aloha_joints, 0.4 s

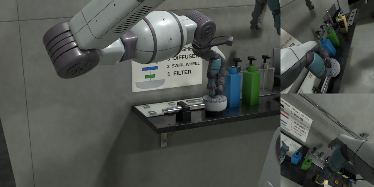R joints 27 56 -18 137 38 -87 46, 528 -278 272, 0 0 -100, 100 0 0, 119, tips 21 -14 152, 30 130 154, 6 130 155. L joints 55 38 -76 121 30 -62 34, 486 -44 91, -1 0 -100, -68 73 1, 33, tips 22 -31 153, 34 -84 155, 9 -85 154. Torso joints 540. Camera -813 755 532, 89 -36 -29, -38 -92 -2
[0.964, 0.667, -1.324, 2.121, 0.530, -1.086, 0.597, 0.28, 0.022, -0.031, 0.153, 0.034, -0.084, 0.155, 0.009, -0.085, 0.154, 0.479, 0.981, -0.315, 2.384, 0.656, -1.527, 0.809, 1.00, 0.021, -0.014, 0.152, 0.030, 0.130, 0.154, 0.006, 0.130, 0.155, 0.540]

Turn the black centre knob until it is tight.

[0.784, 0.510, -1.222, 2.159, 0.102, -1.566, 1.167, 0.26, 0.022, -0.034, 0.153, 0.034, -0.082, 0.155, 0.009, -0.083, 0.154, 0.483, 0.979, -0.318, 2.384, 0.654, -1.530, 0.809, 1.00, 0.021, -0.014, 0.152, 0.030, 0.130, 0.154, 0.006, 0.130, 0.155, 0.540]
